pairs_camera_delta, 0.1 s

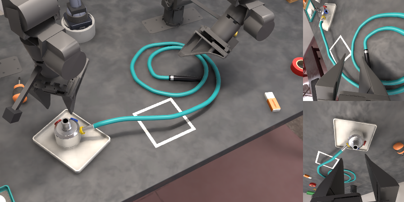R -199 13 831, 10 50 86, -95 -20 22, 53. L 84 -129 1022, -62 74 27, 24 -14 96, 37. Camera 800, 6 -64 -77

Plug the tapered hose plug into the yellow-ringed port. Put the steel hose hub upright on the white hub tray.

L: position x=+2 y=+5 z=+5 rotation rx=+6.0 ry=+0.8 rz=-5.5
